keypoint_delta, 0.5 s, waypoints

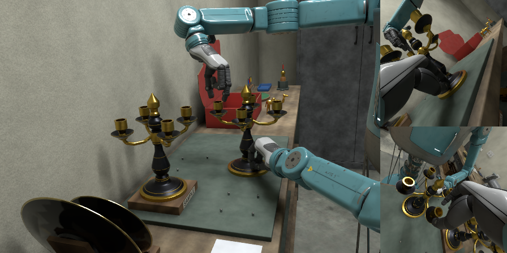R 60 184 860, -1 100 1, 55 1 -84, 26, tips 15 18 124, 15 75 126, 6 43 74. L 151 368 787, -22 76 62, 25 65 -71, 0, tips 12 -46 122, 19 -51 125, 3 -51 125. Camera 408, -2 30 95, 100 8 0

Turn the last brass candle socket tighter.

R499524500498499504503499496t500500500i500500500m500500500 L498508501501503497501504497t504488495i500513494m501506498
